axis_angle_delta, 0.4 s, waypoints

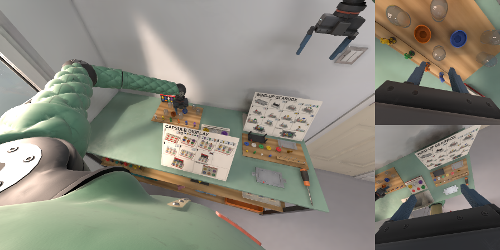R 851 -252 594, 0 0 -100, 0 -100 0, 110. L 760 339 99, 0 0 -100, 56 -83 1, 57. Base. Head 22 52. Camera 136 29 837, 56 23 -79, 37 -93 0

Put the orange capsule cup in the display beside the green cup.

right position: 0.0 0.1 0.0
left position: 2.0 8.3 -1.2; rotation: 0.06 0.03 1.00 5.3
base: 0.0 0.0 0.0
